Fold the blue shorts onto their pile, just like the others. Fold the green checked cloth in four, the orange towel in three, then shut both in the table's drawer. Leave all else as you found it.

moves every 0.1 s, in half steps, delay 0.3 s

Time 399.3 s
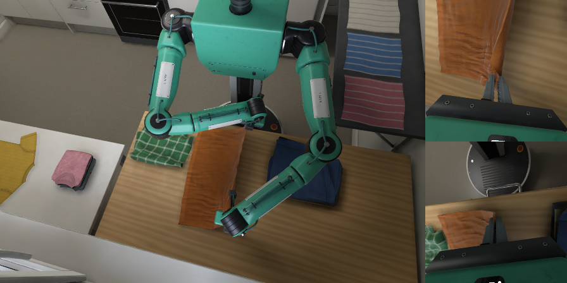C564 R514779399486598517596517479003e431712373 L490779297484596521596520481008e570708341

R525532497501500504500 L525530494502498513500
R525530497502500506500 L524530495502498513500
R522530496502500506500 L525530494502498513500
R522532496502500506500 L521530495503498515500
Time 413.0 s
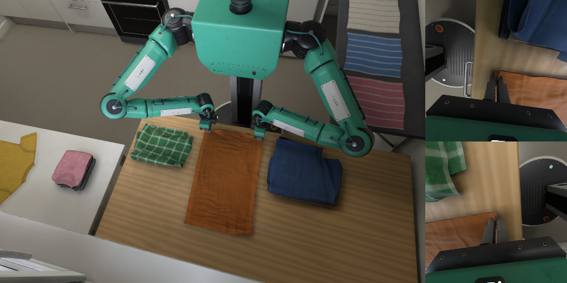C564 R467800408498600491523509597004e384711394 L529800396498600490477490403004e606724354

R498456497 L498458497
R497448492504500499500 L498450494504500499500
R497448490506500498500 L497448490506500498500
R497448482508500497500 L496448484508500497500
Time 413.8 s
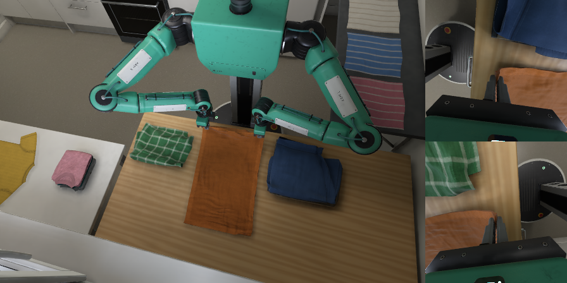C564 R466785405500600497524503597004e380700395 L528785392499600497476497403004e608715351

R492470461513500498500 L491468460512500496500
R491474457515500497500 L488474457515500497500
R490480455514500495500 L489478454515500497500
R488482452514500495500 L489482454515500497500
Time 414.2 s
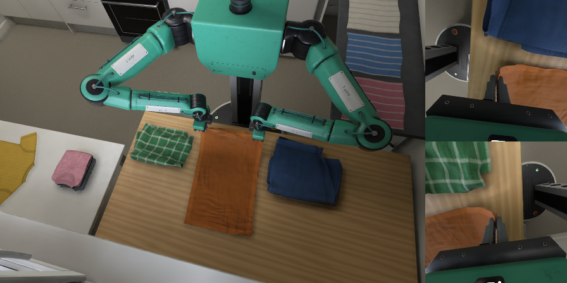C564 R464777398501600505523495597004e377689396 L526777385502600505476506403004e610706350

R489486454513500498500 L489484454512500496500
R489488454513500498500 L488488452512500496500
R488492452513500498500 L488492452515498497500
R487496451512500496500 L488496452515498497500
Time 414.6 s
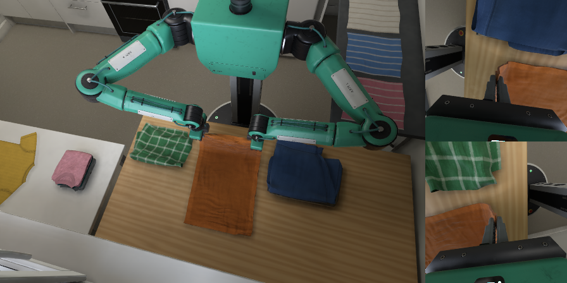C564 R462773388504599515523484596004e375685399 L524773375504599516476516404004e611701349

R489502451512500496500 L488498452512500496500e481496491
R489508454513500498500 L491504453512500496500e479498491
R489510454513500498500e519514482 L489510454512500496500
R489514454512500496500e517516483 L489516454512500496500
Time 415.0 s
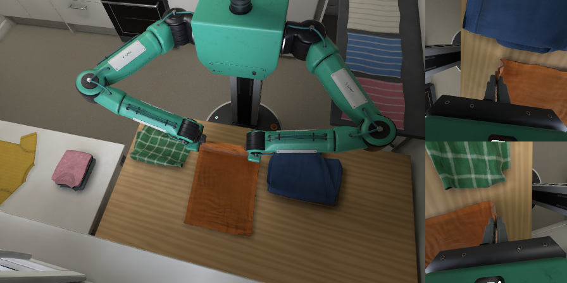C564 R459771377506597524522475594004e376685398 L521772364506597525478526406004e609700348

R490518455512500496500e522516479 L489518454512500496500
R490522458510500497500e522524479 L490520455513500498500e481512494
R490522458512500499500e525528480 L490522458512500499500e470518492
R491528460512500499500e526530479 L489526461510500497500
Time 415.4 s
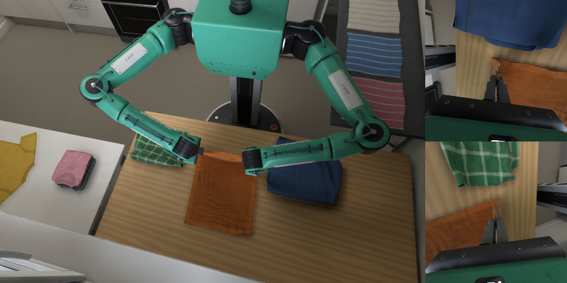C564 R457774367508594534521465591004e379688395 L519774354509594534478535409004e604700347

R492534464510500497500 L492532464511500495500
R491536467510500497500 L493536466510500497500
R492540471510500497500 L493540470510500497500
R495544476509500499500 L495544476508500497500
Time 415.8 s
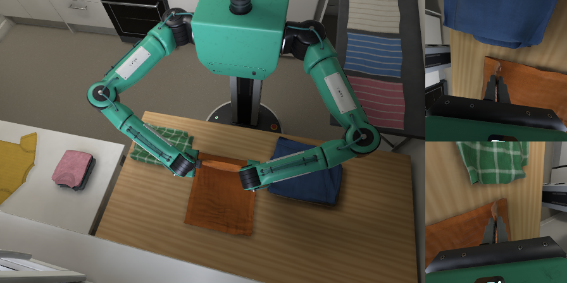C564 R455780358510590541521457588004e383693391 L517780345510590542479543412004e599704345

R496546481506500498500 L495546479506500498500
R498544487506500498500e530530483 L498544484506500498500
R499538491504500499500e527524486 L499538488
R501528494503500500500e520524493 L500528493502500499500
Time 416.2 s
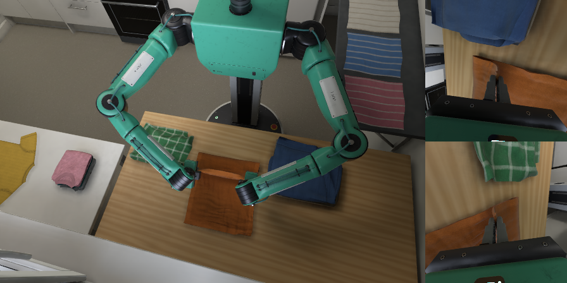C564 R454788352511587548520451585004e389700388 L515789339512587548480549415004e592709344

R499520498e514522495 L500518497502500499500
L498510501
R500502503 L500504503
R501496502502500499500
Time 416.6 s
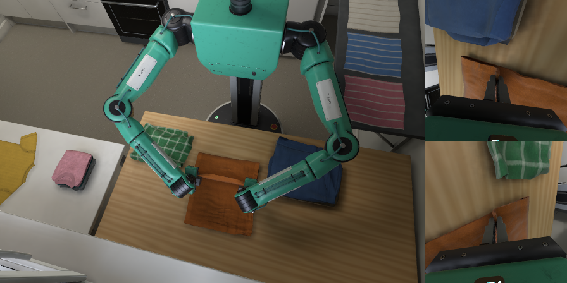C564 R454796350512586550520448583004e393706386 L515796336512586550480552417004e587714344

hold
hold
R501498502500500500526 L501496502501500502526
R500496500
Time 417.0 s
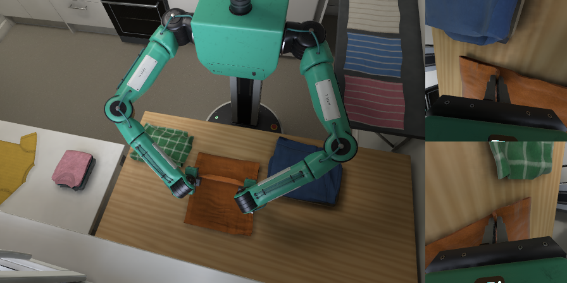C564 R454797350512585550520448583004e393707386 L515798336513586550480552417004e587715344

R500496500498500501500 L503496500
R500502500 L502498499500498500500
R500500500
hold
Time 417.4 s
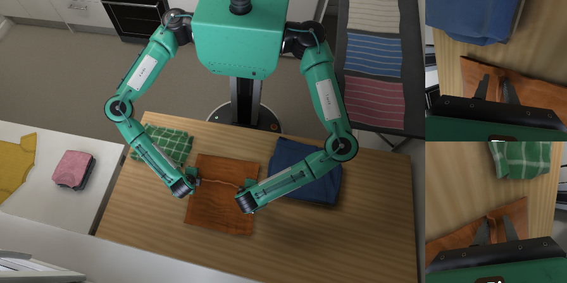C564 R454796350512586550520448583030e394706386 L515797336512585550479552417030e587715344

hold
R498500494 L498498494
R497502485 L497498485497500500500
R494502475497500500500 L494498477496502501500
R491502470494500502500 L493498470494502502500e479492495
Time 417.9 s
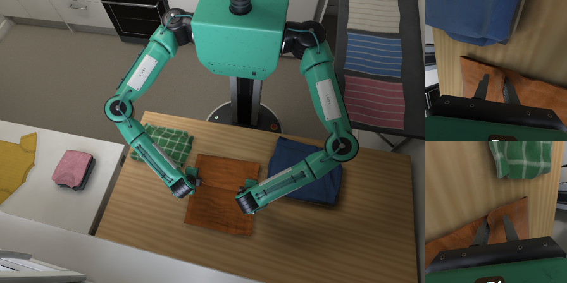C564 R454796350512586550520449583030e394706385 L515797336512585551480552417030e587715345

R490500465492502503500 L492496464494500502500
R489498461492500503500 L491494460491500501500
R491494460490500503500 L489490461488500504500
R492488461485500503500 L490486463485500503500
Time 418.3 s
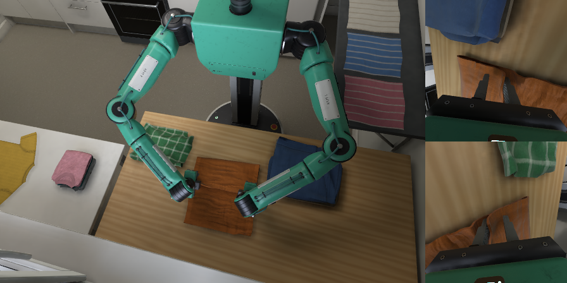C564 R453796345512587549520450584030e396707384 L514797331512587548479550416030e585714344

R490484463485500503500e509482491 L493484463485500503500
R492480464485500503500 L493482466485500503500
R494478465485500503500 L494478467485500503500
R495476466485500503500 L495474469485500503500
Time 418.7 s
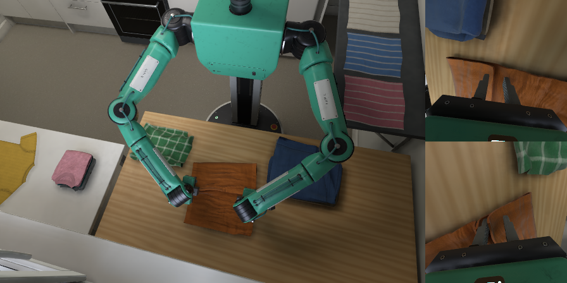C564 R451795336510590542521457588030e398706383 L512796322510590542479543412030e583712343

R495474469485500503500 L496472471485500503500
R496470471485500503500 L497472475485500503500e502478496
R496470474486500505500 L496472478486500505500e502478496
R498474480488500504500 L497472482488500504500
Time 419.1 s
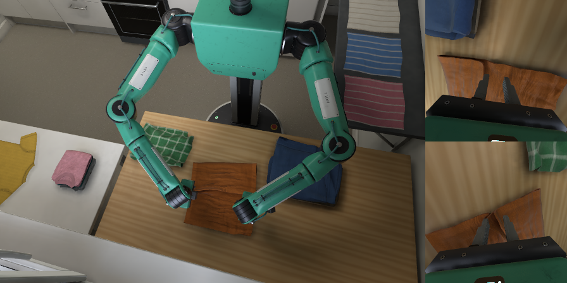C564 R449791328508594533522466592030e398701382 L511792315508594532478533408030e583709342

R499480486490500503500 L499480488491500501500
R499486491 L498486494494500502500
R498492497 L499492498
hold
